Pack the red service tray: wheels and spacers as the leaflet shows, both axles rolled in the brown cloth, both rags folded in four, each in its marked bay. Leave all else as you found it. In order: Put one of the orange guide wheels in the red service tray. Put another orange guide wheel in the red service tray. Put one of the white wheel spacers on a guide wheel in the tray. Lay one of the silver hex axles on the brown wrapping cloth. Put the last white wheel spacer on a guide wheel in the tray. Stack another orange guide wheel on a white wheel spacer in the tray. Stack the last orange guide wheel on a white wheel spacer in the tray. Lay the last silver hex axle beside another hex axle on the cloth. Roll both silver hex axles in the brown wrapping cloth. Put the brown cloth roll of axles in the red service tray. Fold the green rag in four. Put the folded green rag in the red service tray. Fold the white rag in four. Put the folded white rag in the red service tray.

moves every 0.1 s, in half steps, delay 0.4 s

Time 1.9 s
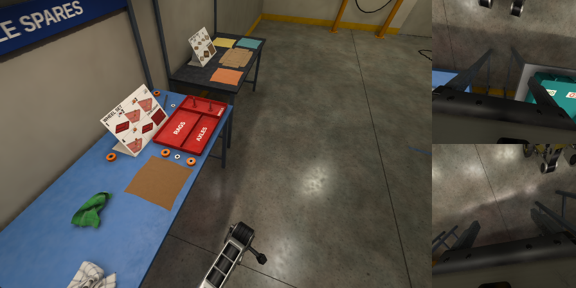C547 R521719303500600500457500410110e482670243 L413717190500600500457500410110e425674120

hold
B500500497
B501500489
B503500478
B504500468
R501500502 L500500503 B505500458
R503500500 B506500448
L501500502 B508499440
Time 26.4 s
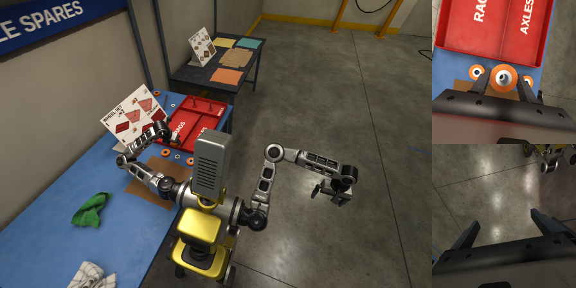C547 R629719359500600500406500534110e565670391 L439718453516590540593500463054e378715416

B516500498
L501500502 B532500495
B542500494
B541500494
B531500495
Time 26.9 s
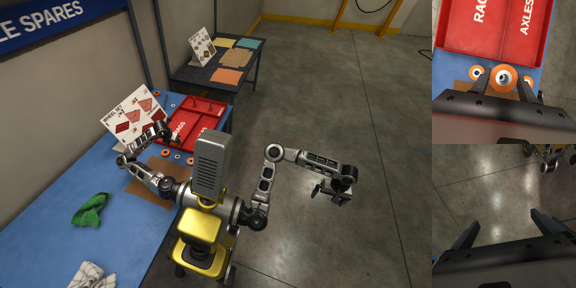C547 R629719360500600500406500534110e565670392 L440718454516590540593500463054e378715416

B515500498
B506500500
L499498496502500499500 B510500500
B521500500
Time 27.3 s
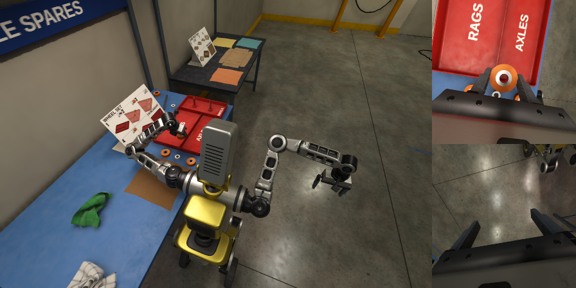C547 R636719374500600500407500536110e571670405 L448718471516590540592500461054e384715433

B532500500
B541500500
B548500500
B555500500
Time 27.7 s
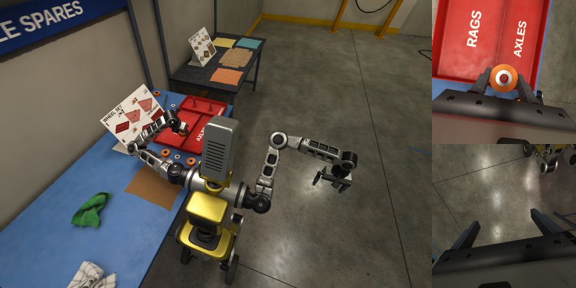C547 R637719378500600500407500536110e574670411 L450718475517590540592500461054e387715439

B560499499
B564499499
L500498500 B567500500
B568501500
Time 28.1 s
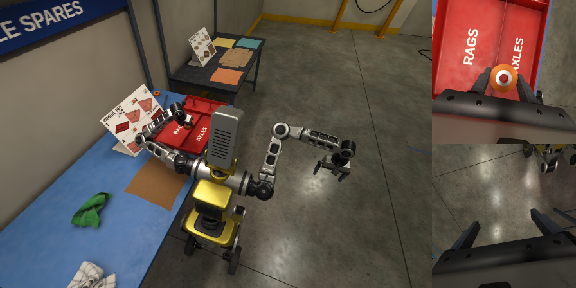C547 R644719395500600500407500536110e580670426 L456718493517590540592500461054e393715454

B567500500
B566500500
B563500500
B558500499
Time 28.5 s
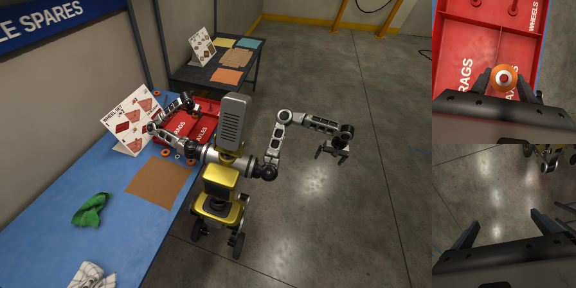C547 R655719422500600500407500536110e590670452 L467718520517590540592500461054e403715480

B552500499
B546500500
B538500500
B530500500
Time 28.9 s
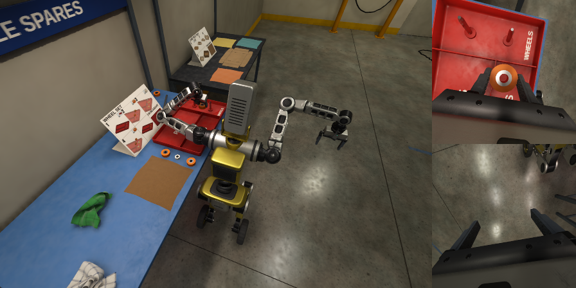C547 R665719449500600500407500536110e600670479 L477718547517590540592500461054e413715508

B520500500
B511500500
hold
hold
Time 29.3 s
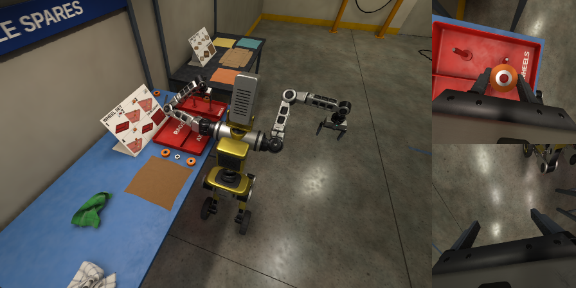C547 R672719466500600500407500536110e608670499 L484718565517590540592500461054e421715527

hold
hold
hold
L511510517500498500500
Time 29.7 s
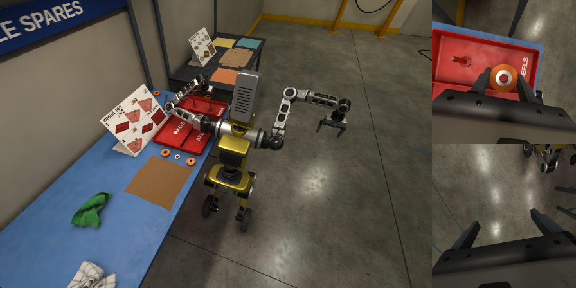C547 R673719470500600500407500536110e610670504 L486718568517590540592500461054e423715533

L520522533500496500500
L519534528
L511536514
L504524505
hold
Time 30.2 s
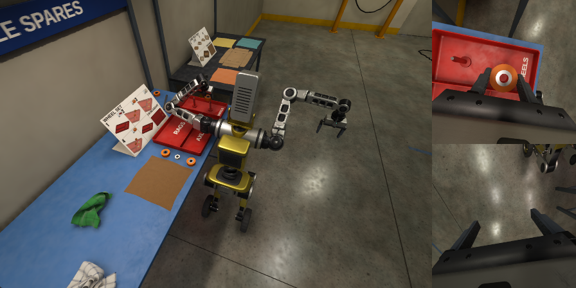C547 R673719470500600500407500536110e610670504 L486719570517590540592500461054e423715533

hold
hold
L500502500
L500506500
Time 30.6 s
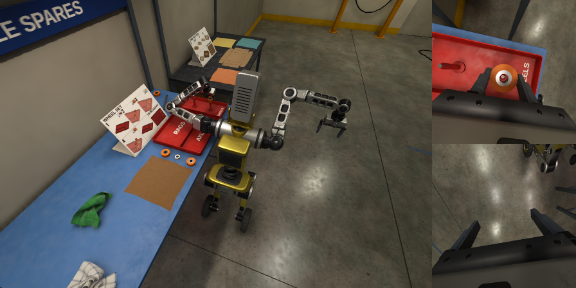C547 R673719470500600500407500536110e610670504 L489726574516590540593500462054e424717534

L499510498
L499510498
L500510500
L500512500
L500512500
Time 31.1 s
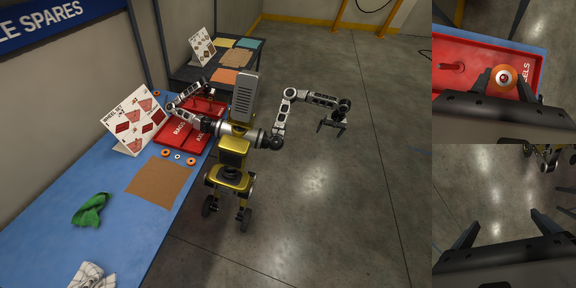C547 R673719470500600500407500536110e610670504 L489727574516590540593500462054e423717533

L500510500
L500510500
L500510500
L500510500
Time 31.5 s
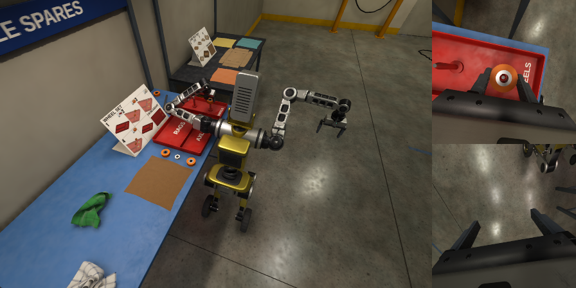C547 R673719470500600500407500536110e610670504 L489729574516590540593500462054e422717531

L500510500
L500510500502498499500
L500510500
L500510500500500500500
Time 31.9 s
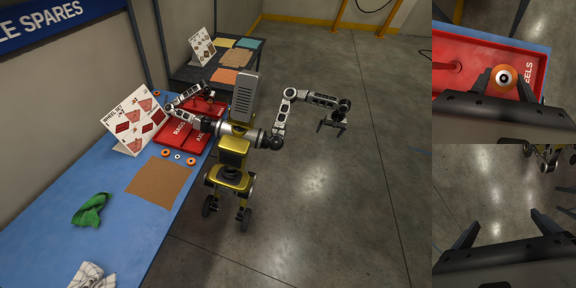C547 R673719470500600500407500536110e610670504 L489731574516590540593500462054e421717530

L500510500
L499510498
L499510498
L500510500
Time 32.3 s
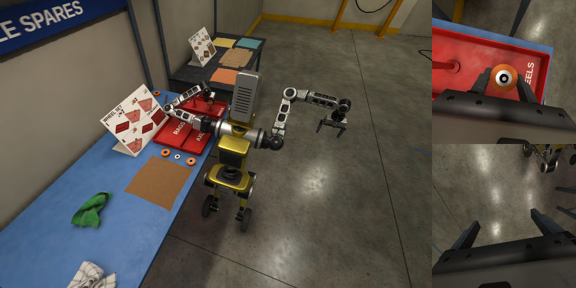C547 R673719470500600500407500536110e610670504 L489734574516590541593500463054e420717528

L500510500
L500510500
L500510500
L500510500
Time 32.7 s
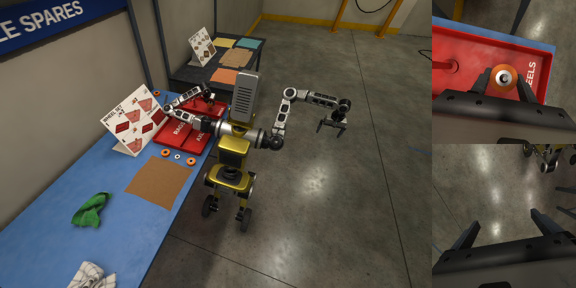C547 R673719470500600500407500536110e610670504 L489736574516590541593500463054e419717527

L500510500
L500510500
L500510500
L502512499
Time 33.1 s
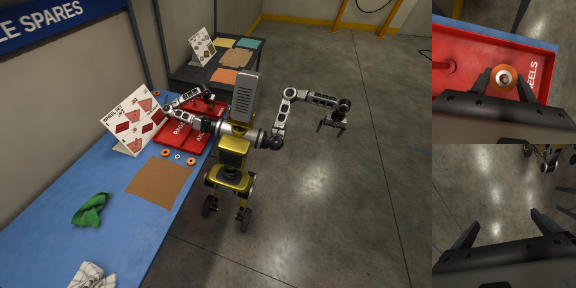C547 R673719470500600500407500536110e610670504 L489739574516590541593500463054e419716525

L502512499
L499510498
L498508501
L500510500
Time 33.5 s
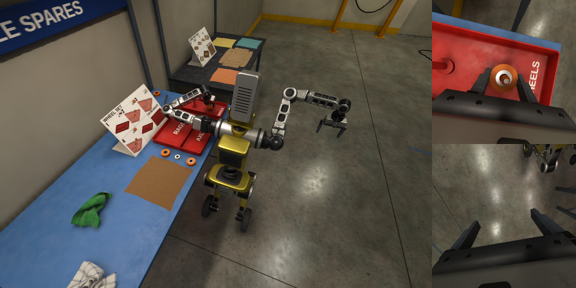C547 R673719470500600500407500536110e610670504 L489741574516590541593500463054e418716524

L500510500
L500510500
L500510500
L499512498
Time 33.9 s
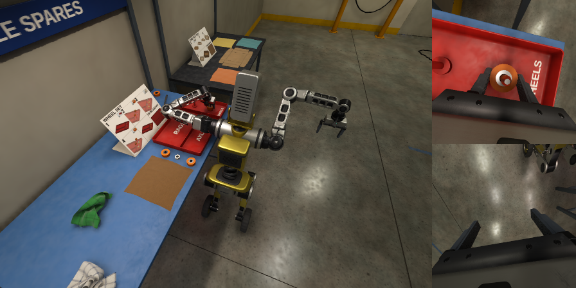C547 R673719470500600500407500536110e610670504 L489744574516590541593500463054e417716523

L499514498
L499500498
hold
hold
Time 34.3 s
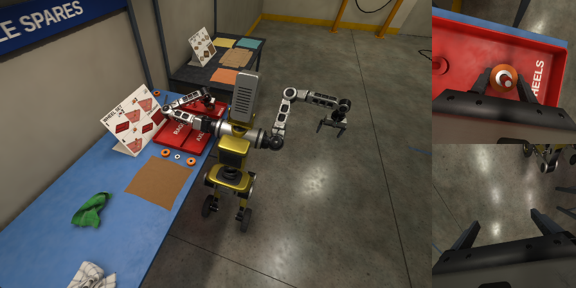C547 R673719470500600500407500536110e610670504 L489746574516590541593500463054e417716522

hold
hold
hold
L500500500500500500525
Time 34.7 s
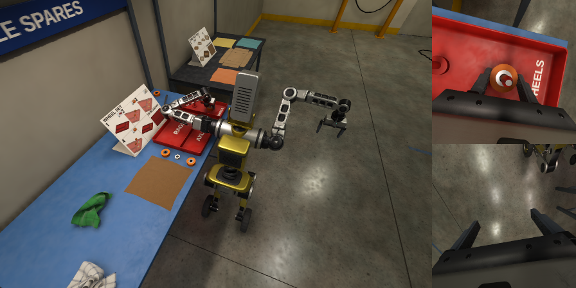C547 R673719470500600500407500536110e610670504 L489746574516590541593500463054e417715522

hold
hold
hold
hold
hold
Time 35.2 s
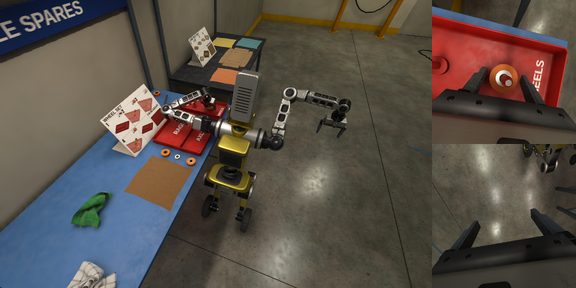C547 R673719470500600500407500536110e610670504 L489746574516590541593500463079e417715522

hold
hold
L501500502
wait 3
L499482498
L498460494
L498442491
L495430491500498500500
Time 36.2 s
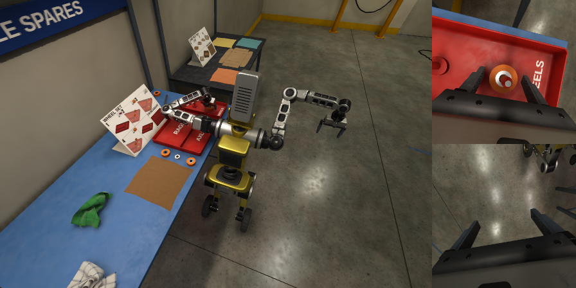C547 R673719470500600500407500536110e610670504 L489746574516590541593500463079e417716522

L487434493500494500500
L476446496500490500500
L463464498503484500500
L449480499504476499500
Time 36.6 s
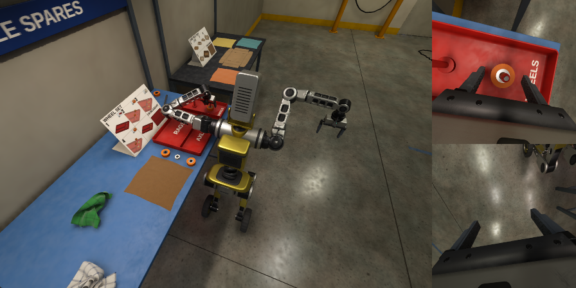C547 R673719470500600500407500536110e610670504 L489738573516590541593500463079e418716525

L443488498504472499500
L443488501506472501500
L443486501506474501500
L442486500506474498500
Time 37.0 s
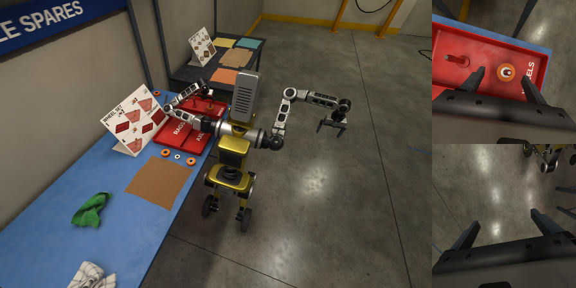C547 R673719470500600500407500536110e610670504 L484726572513589543595500470079e419716527

L442488500506474498500
L444488500506474501500
L456490499504478502500
L469492499503486500500
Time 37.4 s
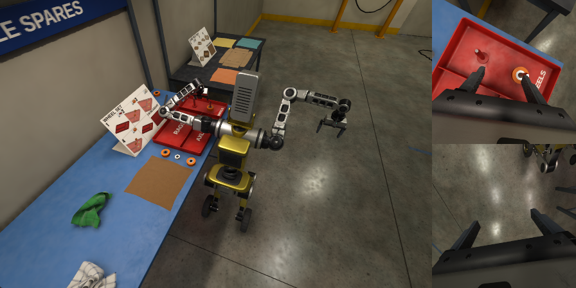C547 R673719470500600500407500536110e610670504 L471723572504588548600501490079e414712516

L484496499502492499500
hold
hold
B500500501
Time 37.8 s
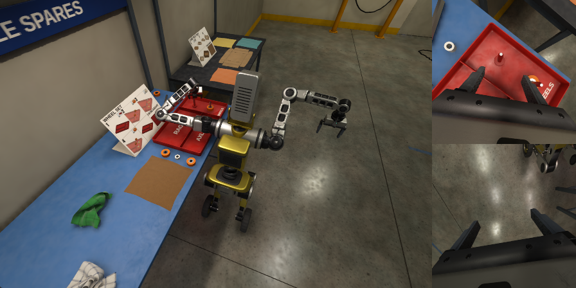C547 R673719470500600500407500536110e610670504 L460721571495586552600500509079e412709506

B502500511
B507500528
R500500503 L498502501 B511500545
L497502500 B513501555
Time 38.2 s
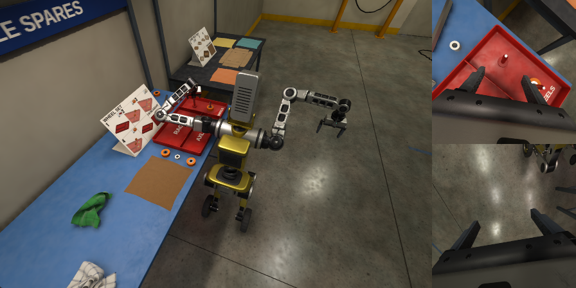C547 R673719470500600500407500536110e610670504 L458720571494585552599500513079e412709504

R500500503 B513501557
B511501549
R500500500 L501500502 B508500535
B504500516
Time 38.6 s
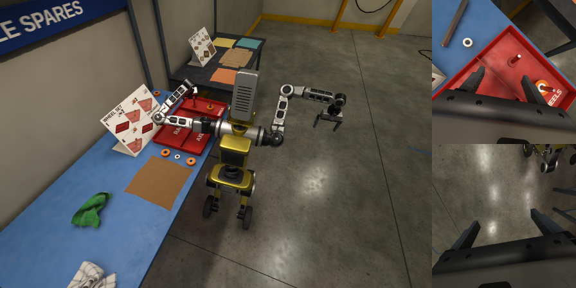C547 R673719487500600500404500527110e607670512 L448720567489585551597500522079e409709497

R502500496 L501498502 B508500503
B521500498
L501502504 B536500499
B548500499
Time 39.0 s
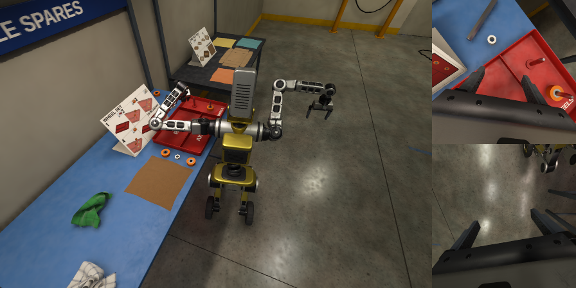C547 R669719510500600500401500514110e599670528 L436720559482585549594500535079e406709483

B553500500
B552500500
B545500500
B533500500
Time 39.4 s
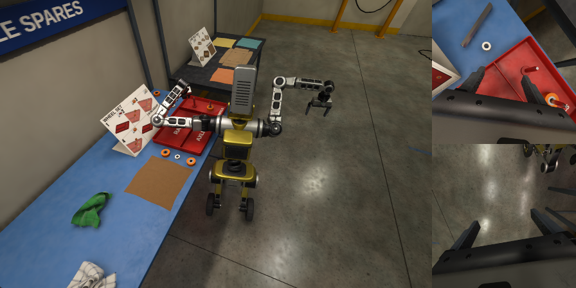C547 R671719520500600500401500514110e601670536 L437720570482585549594500535079e408709491

B517500500
hold
hold
hold
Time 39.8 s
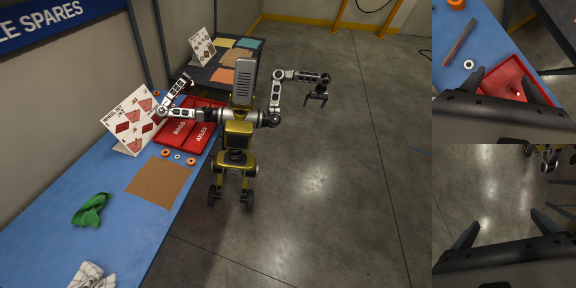C547 R674719542500600500401500514110e604670558 L441720592482585549594500535079e411709513

hold
hold
L479502506500496500504
L457504516499494498500
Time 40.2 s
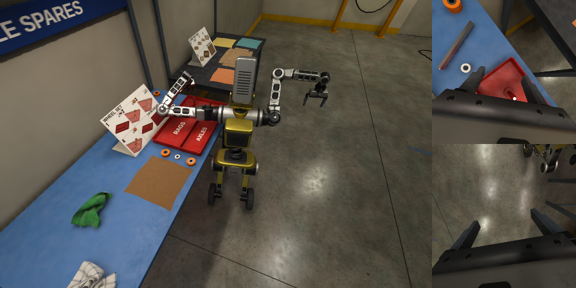C547 R674719543500600500401500514110e604670562 L441720593482585549594500535079e411709518

L437508523497490500500
L422508527497488500500
L416508529499486498500
L414510529499486498500
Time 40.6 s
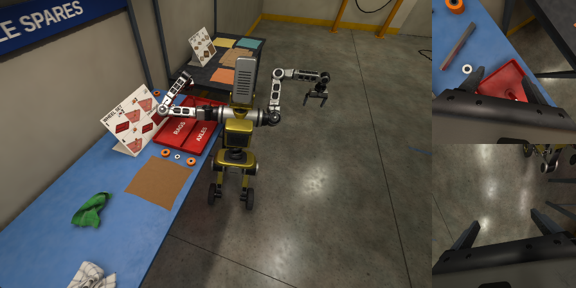C547 R674719543500600500401500514110e604670562 L438721595481585549593500536083e411709517

L414510529498486501500
L415508530498486501500
L418508531498486501500
L419510532497488500500
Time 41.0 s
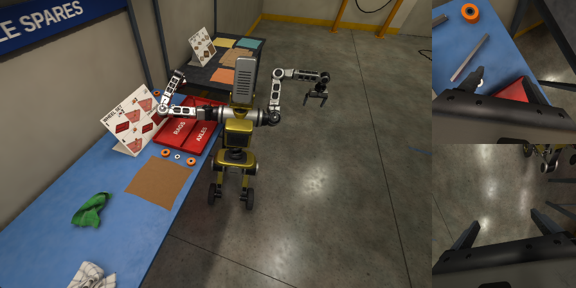C547 R674719544500600500401500514110e604670562 L421723601478587545589499545083e412707515

L421514535499488498500
L424520539499488498500
L427526543497488500500
L430530547497490500500
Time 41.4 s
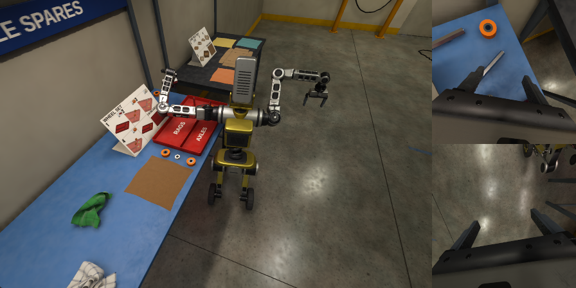C547 R674719544500600500401500514110e604670562 L402725607474588541584500554083e411708519

L432534550499492498500
L437534549499492498500
L451526538497492500500
L468518527497494500500e515506546
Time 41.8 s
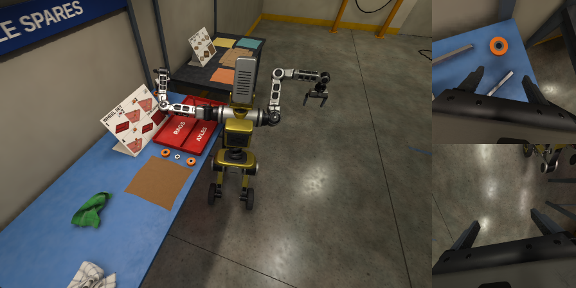C547 R674719544500600500401500514110e604670562 L386730616472589536579500561083e411712530

L484508515e509498521
hold
hold
hold
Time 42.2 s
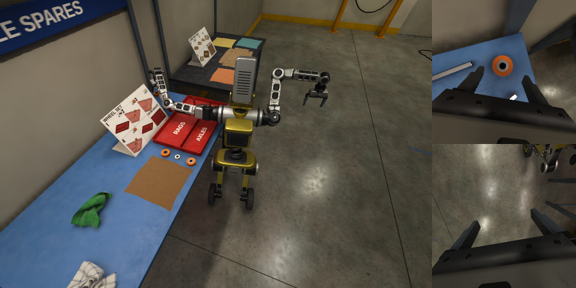C547 R674719544500600500401500514110e604670562 L374736624472590533576500565083e415719546

L500498500
hold
L498504501
L497512502
L495522506
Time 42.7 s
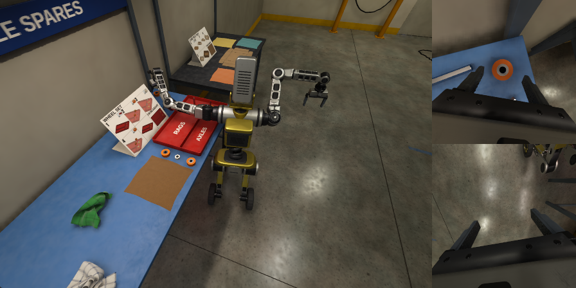C547 R674719544500600500401500514110e604670562 L372737625472590533575500566083e416718549

L493530508
L492536509
L490536507
L492532506
L495524506
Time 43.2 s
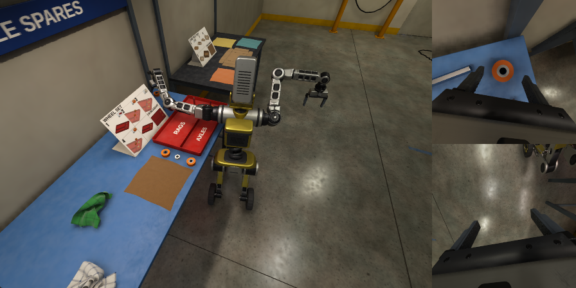C547 R674719544500600500401500514110e604670562 L371739626471590533575500566083e416719549

L495514504
hold
hold
hold
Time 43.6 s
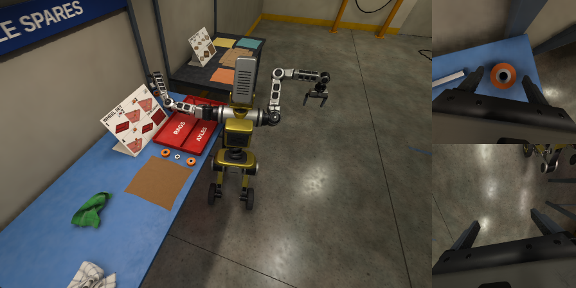C547 R674719544500600500401500514110e604670562 L369747628472590533575500566083e416720549

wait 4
L500500497500500500492
hold
L500500500500500500492
hold
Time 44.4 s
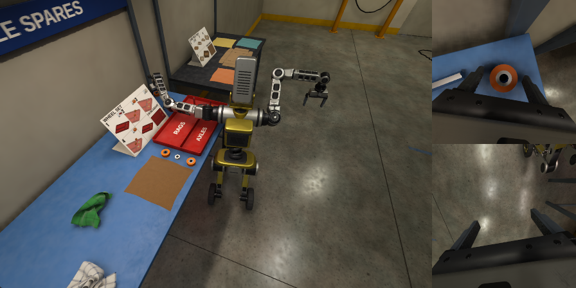C547 R674719544500600500401500514110e604670562 L369749628472590533575500566083e416721549

L501500502500500500492
L500500500
L500500500500500500492
hold
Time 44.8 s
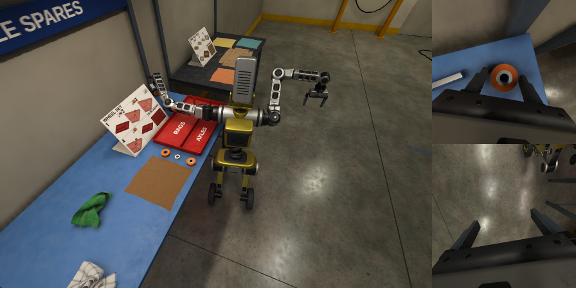C547 R674719544500600500401500514110e604670562 L369749628472590533575500566067e416721549

L500500500500500500492
hold
hold
hold
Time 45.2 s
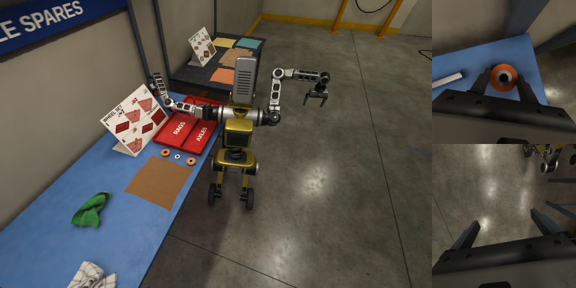C547 R674719544500600500401500514110e604670562 L369749628472590533575500566055e416721549

L503480498
L506458495
L514436492
L523426490500502500500
L541438484500510500500
L559456475500520500500
L571470468500526500500
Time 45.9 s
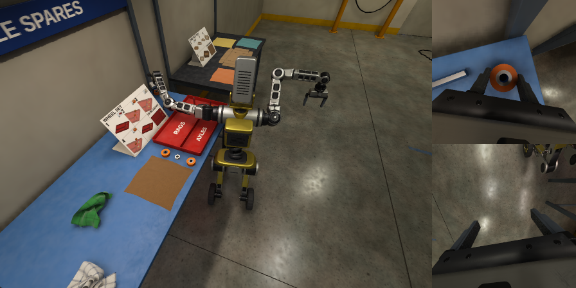C547 R674719544500600500401500514110e604670562 L370743627472590533575500566055e416720549

L577476466500530500500
L582478465499530498500
L582478465499530498500
L582478465499530498500
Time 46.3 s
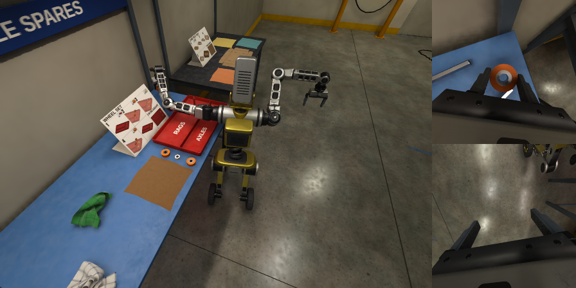C547 R674719544500600500401500514110e604670562 L380731623474590536582500558055e415717546

L582478465500530497500
L582480465500530497500e497490467
L580482463499530498500
L579486462500530500500
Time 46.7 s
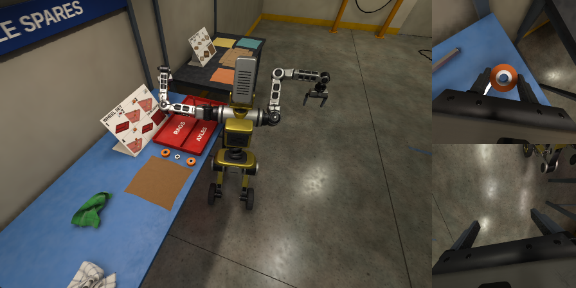C547 R674719544500600500401500514110e604670562 L397725616482590540592501538055e412713532

L581490461500530500500
L579496459499530498500
L579498459499532498500
L581498458500532497500
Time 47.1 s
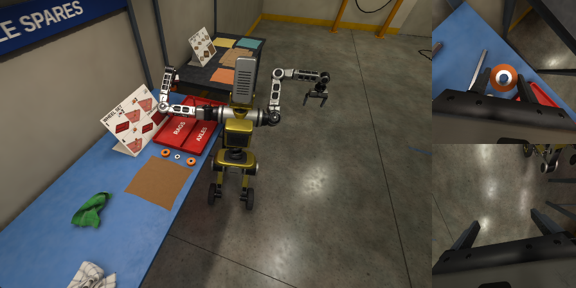C547 R674719544500600500401500514110e604670562 L415721608492590543599501517055e411710524

L581498458500532497500
L579500459499530498500e500506493
L579500459499530498500e498512497
L574506461499530498500
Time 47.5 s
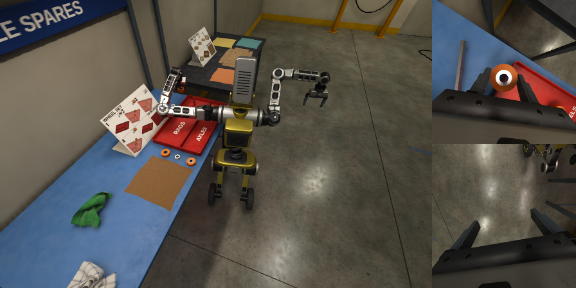C547 R674719544500600500401500514110e604670562 L430720600500590544600501497055e411708517

L563514467499526498500
L540524479499516498500
L517528492
L505518496
